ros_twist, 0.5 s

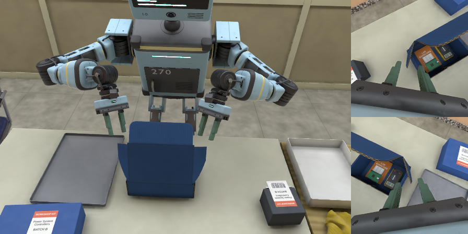R 538 -175 246, 53 23 -82, 61 -77 18, 40. L 539 151 246, 51 -24 -83, -63 -75 -17, 40. Base. Camera 1314 71 934, -78 -3 -62, -5 100 1

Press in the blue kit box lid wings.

right_twist: {linear: {x: 0.045, y: 0.020, z: -0.065}, angular: {x: 0.00, y: 0.00, z: 0.05}}
right_gripper: {position: 0.040}
left_twist: {linear: {x: 0.040, y: -0.019, z: -0.064}, angular: {x: 0.00, y: 0.00, z: -0.02}}
left_gripper: {position: 0.040}
cmd_vel: {linear: {x: 0.000, y: 0.000}, angular: {z: 0.000}}
